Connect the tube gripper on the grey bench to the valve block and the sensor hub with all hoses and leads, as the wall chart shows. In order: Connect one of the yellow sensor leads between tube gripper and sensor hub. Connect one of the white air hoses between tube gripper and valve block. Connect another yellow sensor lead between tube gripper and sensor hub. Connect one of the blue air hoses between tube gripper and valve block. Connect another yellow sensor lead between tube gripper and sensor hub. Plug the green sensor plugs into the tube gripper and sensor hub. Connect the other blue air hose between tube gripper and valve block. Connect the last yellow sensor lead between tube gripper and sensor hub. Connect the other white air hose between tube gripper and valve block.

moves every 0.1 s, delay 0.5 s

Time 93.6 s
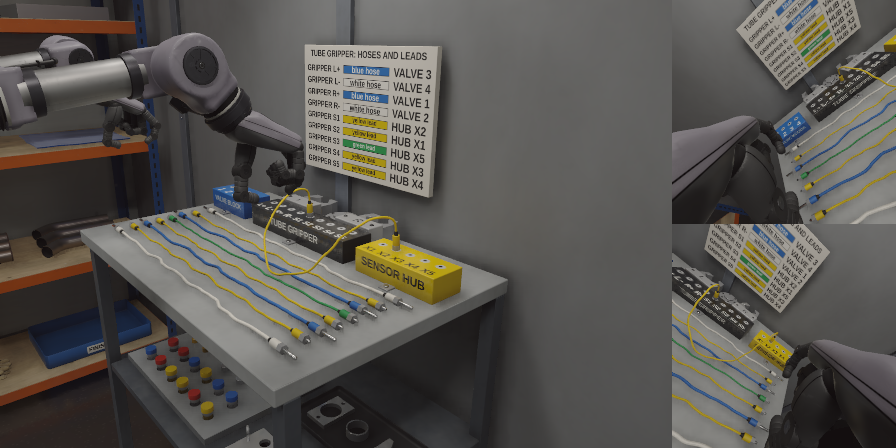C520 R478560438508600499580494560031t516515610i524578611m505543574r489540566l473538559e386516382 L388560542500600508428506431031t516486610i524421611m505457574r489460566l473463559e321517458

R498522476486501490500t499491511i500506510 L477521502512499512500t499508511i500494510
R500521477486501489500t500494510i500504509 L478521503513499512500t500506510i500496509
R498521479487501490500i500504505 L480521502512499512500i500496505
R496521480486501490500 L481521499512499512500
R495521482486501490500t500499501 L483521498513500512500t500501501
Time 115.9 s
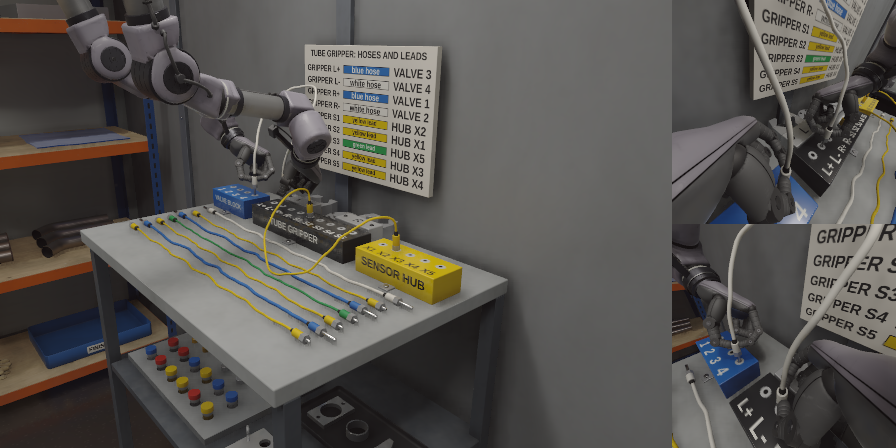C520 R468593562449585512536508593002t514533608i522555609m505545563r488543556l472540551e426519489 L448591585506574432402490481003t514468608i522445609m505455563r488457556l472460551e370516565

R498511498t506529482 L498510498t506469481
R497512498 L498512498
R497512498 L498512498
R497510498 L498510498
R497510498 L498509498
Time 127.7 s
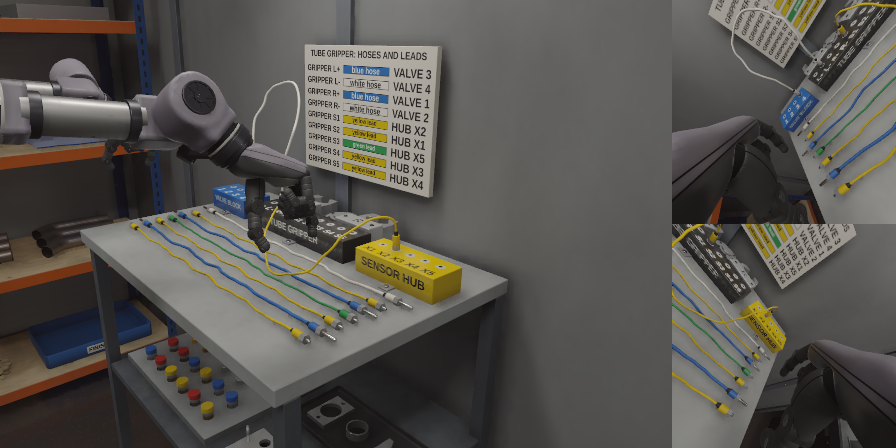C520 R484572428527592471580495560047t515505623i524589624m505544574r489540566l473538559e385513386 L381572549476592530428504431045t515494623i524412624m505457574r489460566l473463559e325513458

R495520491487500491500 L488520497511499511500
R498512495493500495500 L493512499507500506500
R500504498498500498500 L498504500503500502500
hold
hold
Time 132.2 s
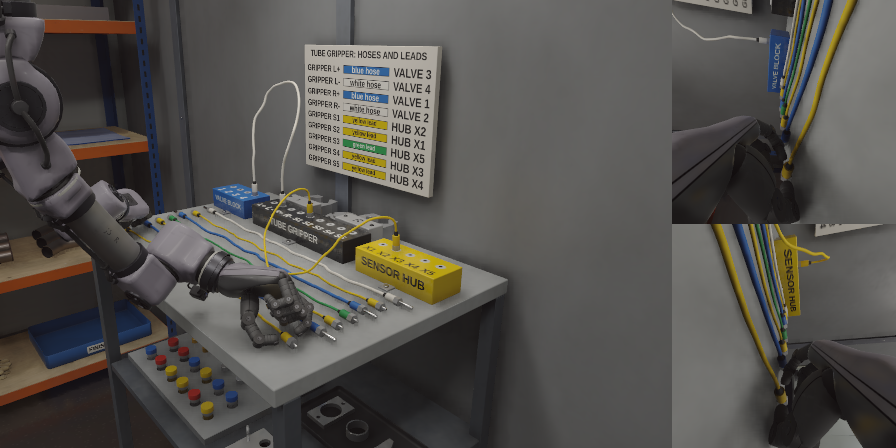C520 R483610424544565439589477540014t516526608i523567610m505544574r489540566l473538560e408521403 L375610549446565553447522418014t516474608i523433609m505457574r489460566l473462560e342521478

Rt502504501i500495500 Li499505500
Ri499495500 Li499505500
Ri499495500 Li500505500
Rt501502500i499495500 Li500505500
Rt501503500i499495500 Lt501498500i500505500
Rt501504500i500494500 Lt501497500i500505500
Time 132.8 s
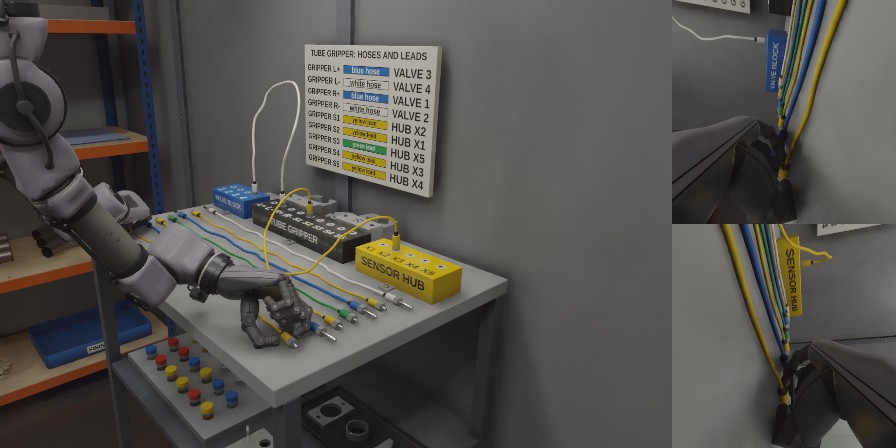C520 R483611424544566438589478540010t514529608i522563610m505544574r489540566l473538560e409521404 L375611549446565553447522418010t514471608i523435609m505457574r489460566l473462560e343521479

Rt501501499i500498498 Lt501500500i500501500
Rt501504498i500496497m500500498r500500498l500500498 Lt501497499i500502498m500500499r500500499l500500499
Rt501507496i499493495m500500497r500500497 Lt501494497i500505496m500500497r500500497l500500497
Rt501507497m500500497r500500497l500500497 Lt501492497i499507496
Rt501508497i499491496m500500497r500500497 Lt501496499i500504498m500500497r500500497l500500498
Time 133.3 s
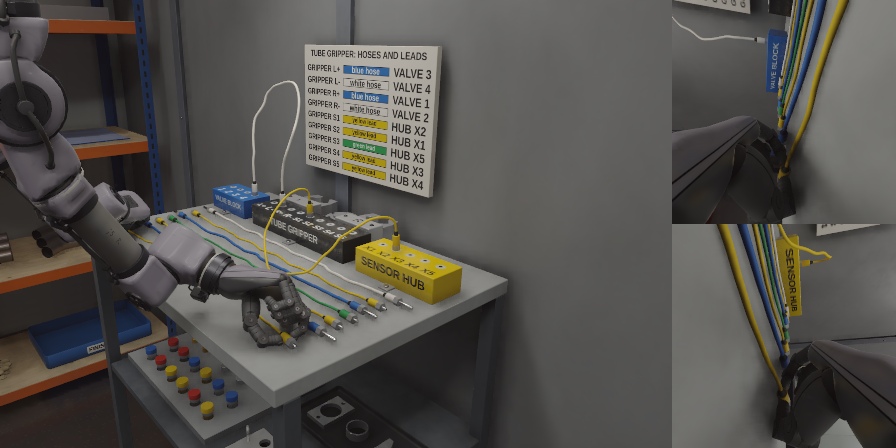C520 R483611424544566439589477540004t515532608i522557610m505544574r489540566l473538560e409521404 L375611549446565553447522418004t515468608i522442610m505457574r489460566l473462560e343521479

Rm500500497r500500497l500500498 Lt501498500i500504499m500500497r500500497l500500498
Rm500500497r500500497l500500498 Lm500500497r500500497l500500498
Rm500500497r500500497l500500498 Lt501497499m500500497r500500497l500500498
Lt501495499i500505498m500500497r500499497l500499498
R498496499t503511496i499488493m500500497r500501498l500501498 L499495500t501492497i499507496m500500497l500499498
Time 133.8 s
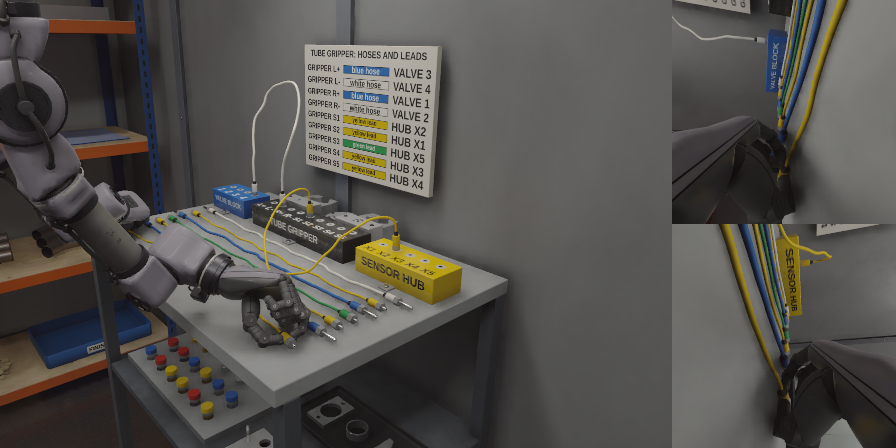C520 R483611424544566439589477540002t515533607i522557609m505544571r489540563l473538557e409521404 L375611549446565553447522418002t515467607i522443609m505456572r489460564l473462557e343521479

R497487499t503512495i499487492m500500497r500501498l500501498 L499486498t501489495i499510494m500500497r500499498l500499498
R497479500502499503500t503511496i499488493l500501498 L500479497497501498500t501494497i500507496r500499498l500499498
R498477502506496507500t502507497i499492495m500501498r500501498l500501498 L503477498493503495500t501495498m500499498
R498478505510494509500t502506498i499493496 L504478498490505492500i500506497r500499499l500499499
R499481506512493510500t502507497i499492495r500502499l500501499 L505481498488507490500t502494498i500507496m500499499r500499499
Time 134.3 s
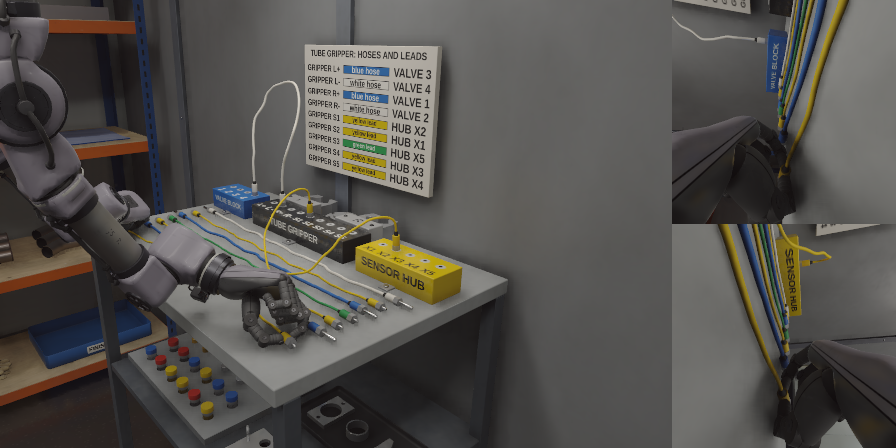C520 R483611424544566439589477540002t514533608i522556610m505544567r489540559l473538554e409521404 L375611549446565553447522418002t515467608i522444609m505456567r489460559l473462554e343521479

R500484506512493511500t502509497i499490494 L506484499488507489500t502495498
R500484506512493511500t502510496i499489493 L507484499488507489500t502493497
R500484505512493511500t502511495i499488492 L506484499488507490500t502492497i500509495
R500485505512493511500t503513495i499487492 L505485500488506490500t502491496i499510494
R501485505512493511500t503513494i499486491 L506485500487506490500t502489496i499511493
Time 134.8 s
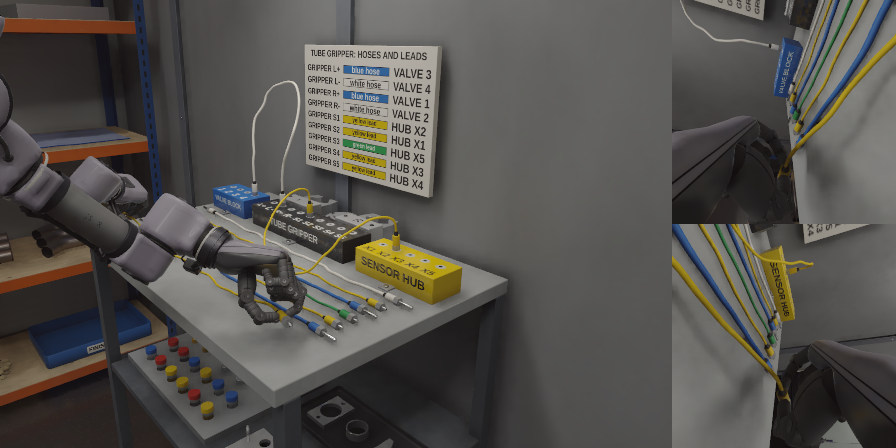C520 R482601425540575447589482542002t514533608i522556610m505545563r488542556l472540551e397518395 L376601548453574548445517418002t514466608i522444610m505456563r488458556l472460551e333518468

R500484506512494511500 L506484500487507490500t502488495i499512492
R500483507511494512500 L507483499487507490500
R499482508511493513500 L507482498486506491500t503487495i499514492
R499480509511493513500 L509480498485506492500
R499477510510493514500 L511477497485507492500
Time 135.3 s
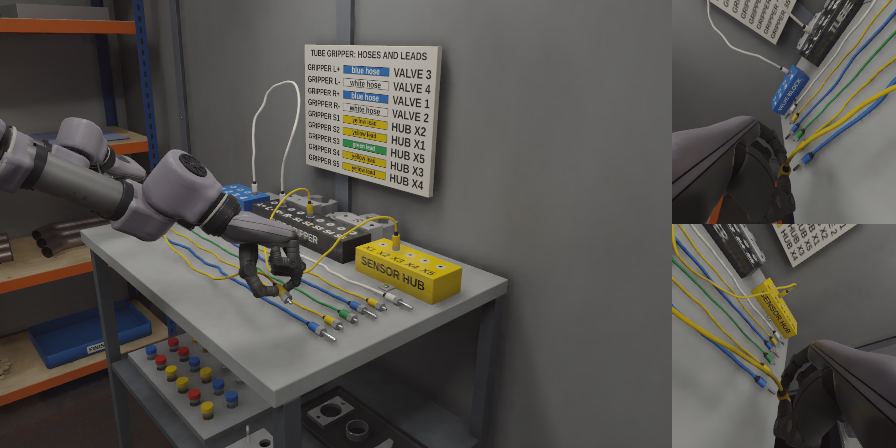C520 R481593429528592471585490551002t514534608i522556610m505545563r488543555l472540551e390515388 L380593546475591532437510423002t515466608i522444610m505455563r488457556l472460551e325515462

R499475511510493514500 L511474497484507492500
R499472511510494515500 L512472497483507492500
R498471512509494516500 L512471497484506493500
R499469513508493516500 L512469497484506494500
R499468513508493516500 L512468497483507495500
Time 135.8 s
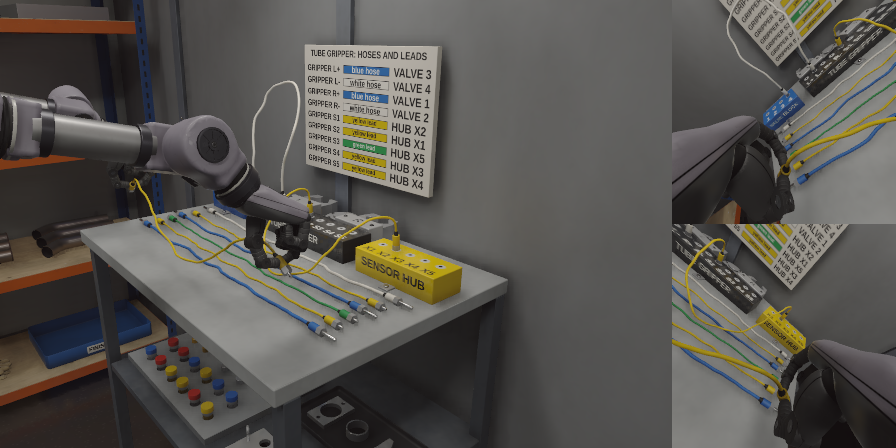C520 R480583434508600495580497560002t514534608i522556610m505545563r488543555l472540551e391514381 L385583545496599509429504429001t514466608i522444610m505455563r488457556l472460551e319514465

R499469512508494516500 L512468497483507495500
R499468512508494516500 L513468497482506494500
R499468512508494516500 L513469497482506494500
R499468514508494516500 L512469497483506495500
R500469513508494516500 L512469497483506495500
